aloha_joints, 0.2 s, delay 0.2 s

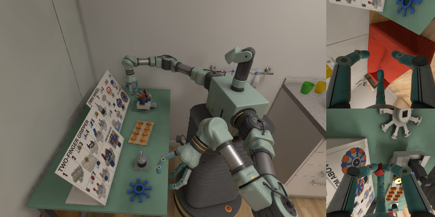R joints 90 58 -88 57 -123 116 5, 527 -520 911, -5 12 -99, -71 70 12, 14, tips 0 -16 146, 11 6 145, -15 9 146. L joints 99 67 -68 138 -157 129 -128, 458 342 1100, 68 20 -70, -55 -50 -67, 59, tips 0 38 146, 32 -19 147, -32 -19 147. Torso joints 312. Base. Camera 568 696 1711, -18 -76 -62, -98 21 3
[1.731, 1.178, -1.181, 2.417, -2.744, 2.258, -2.239, 0.42, 0.000, 0.038, 0.146, 0.032, -0.019, 0.147, -0.032, -0.019, 0.147, 1.574, 1.020, -1.530, 0.998, -2.149, 2.029, 0.090, 0.10, 0.000, -0.016, 0.146, 0.011, 0.006, 0.145, -0.015, 0.009, 0.146, 0.312, 0.000, 0.000, 0.000]

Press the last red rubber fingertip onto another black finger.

[1.731, 1.178, -1.180, 2.417, -2.744, 2.258, -2.239, 0.42, 0.000, 0.037, 0.146, 0.033, -0.019, 0.147, -0.033, -0.019, 0.147, 1.650, 1.122, -1.497, 1.202, -2.191, 2.125, 0.392, 0.00, -0.001, -0.003, 0.140, 0.000, -0.001, 0.139, -0.001, -0.003, 0.138, 0.312, 0.000, 0.000, 0.000]
